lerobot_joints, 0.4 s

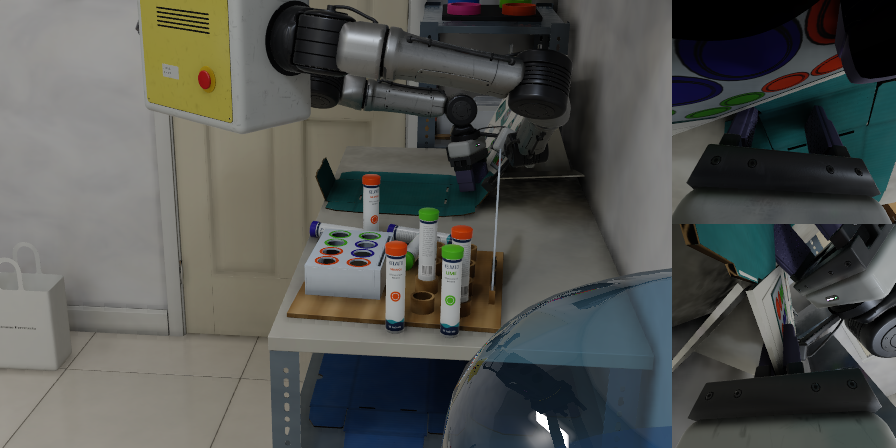R joints 77 53 -114 91 -110 -19 38, 615 -236 982, 67 70 -26, -55 70 46, 4. L joints 62 -15 -73 36 63 -70 -31, 594 -158 888, 4 -24 -97, -98 -20 1, 59. Torso joints 420. Base. Camera -1097 -1389 1528, 67 66 -34, 70 -71 0
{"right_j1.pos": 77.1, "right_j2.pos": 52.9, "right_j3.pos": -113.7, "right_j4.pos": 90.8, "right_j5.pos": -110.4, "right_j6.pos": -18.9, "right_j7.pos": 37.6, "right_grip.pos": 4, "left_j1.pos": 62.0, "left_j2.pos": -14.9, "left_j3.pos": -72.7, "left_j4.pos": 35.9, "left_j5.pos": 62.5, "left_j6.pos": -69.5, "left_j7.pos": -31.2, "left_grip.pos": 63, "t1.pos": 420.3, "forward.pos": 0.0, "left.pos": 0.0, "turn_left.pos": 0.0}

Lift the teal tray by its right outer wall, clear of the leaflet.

{"right_j1.pos": 75.5, "right_j2.pos": 52.9, "right_j3.pos": -110.7, "right_j4.pos": 90.9, "right_j5.pos": -106.9, "right_j6.pos": -15.4, "right_j7.pos": 33.4, "right_grip.pos": 0, "left_j1.pos": 61.2, "left_j2.pos": -15.0, "left_j3.pos": -73.1, "left_j4.pos": 36.8, "left_j5.pos": 62.1, "left_j6.pos": -68.6, "left_j7.pos": -30.6, "left_grip.pos": 59, "t1.pos": 419.7, "forward.pos": 0.0, "left.pos": 0.0, "turn_left.pos": 0.0}
